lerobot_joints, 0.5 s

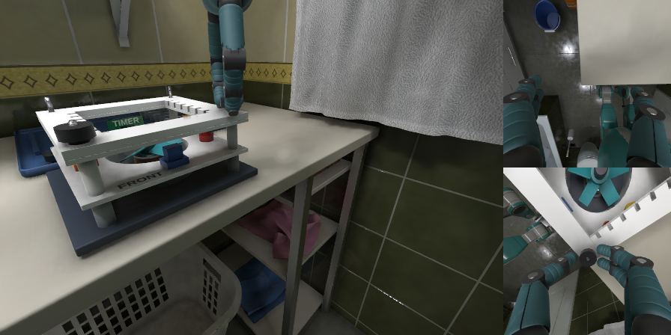R joints 116 88 -78 132 102 -83 100, 396 -224 852, -1 1 -100, 87 -50 -1, 29, tips 0 -24 145, 12 22 146, -12 23 147. L joints 76 82 -18 131 -76 111 -21, 383 269 904, 0 0 -100, 0 -100 0, 126, tips 0 75 145, 12 -74 147, -12 -74 147. Torso joints 344. Base. Head -40 26. Camera 160 -59 896, 69 -58 -44, -64 -77 0
{"right_j1.pos": 116.2, "right_j2.pos": 87.9, "right_j3.pos": -78.0, "right_j4.pos": 132.4, "right_j5.pos": 101.6, "right_j6.pos": -83.0, "right_j7.pos": 100.3, "right_grip.pos": 23, "right_thumb_x.pos": 0.0, "right_thumb_y.pos": -23.6, "right_thumb_z.pos": 145.5, "right_index_x.pos": 11.5, "right_index_y.pos": 21.9, "right_index_z.pos": 146.1, "right_middle_x.pos": -11.5, "right_middle_y.pos": 22.6, "right_middle_z.pos": 146.7, "left_j1.pos": 75.7, "left_j2.pos": 82.1, "left_j3.pos": -18.0, "left_j4.pos": 130.9, "left_j5.pos": -75.6, "left_j6.pos": 110.6, "left_j7.pos": -21.0, "left_grip.pos": 100, "left_thumb_x.pos": 0.0, "left_thumb_y.pos": 75.1, "left_thumb_z.pos": 145.4, "left_index_x.pos": 11.5, "left_index_y.pos": -74.1, "left_index_z.pos": 146.5, "left_middle_x.pos": -11.5, "left_middle_y.pos": -74.1, "left_middle_z.pos": 146.5, "t1.pos": 344.3, "forward.pos": 0.0, "left.pos": 0.0, "turn_left.pos": 0.0, "pan.pos": -40.1, "tilt.pos": 25.9}

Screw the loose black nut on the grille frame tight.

{"right_j1.pos": 114.8, "right_j2.pos": 87.7, "right_j3.pos": -76.2, "right_j4.pos": 132.5, "right_j5.pos": 101.1, "right_j6.pos": -84.0, "right_j7.pos": 32.9, "right_grip.pos": 23, "right_thumb_x.pos": 0.0, "right_thumb_y.pos": -23.1, "right_thumb_z.pos": 145.4, "right_index_x.pos": 11.5, "right_index_y.pos": 21.9, "right_index_z.pos": 146.0, "right_middle_x.pos": -11.5, "right_middle_y.pos": 23.1, "right_middle_z.pos": 146.6, "left_j1.pos": 75.6, "left_j2.pos": 82.2, "left_j3.pos": -18.0, "left_j4.pos": 130.9, "left_j5.pos": -75.6, "left_j6.pos": 110.6, "left_j7.pos": -21.0, "left_grip.pos": 100, "left_thumb_x.pos": 0.0, "left_thumb_y.pos": 75.1, "left_thumb_z.pos": 145.4, "left_index_x.pos": 11.5, "left_index_y.pos": -74.1, "left_index_z.pos": 146.5, "left_middle_x.pos": -11.5, "left_middle_y.pos": -74.1, "left_middle_z.pos": 146.5, "t1.pos": 344.4, "forward.pos": 0.0, "left.pos": 0.0, "turn_left.pos": 0.0, "pan.pos": -40.1, "tilt.pos": 25.9}
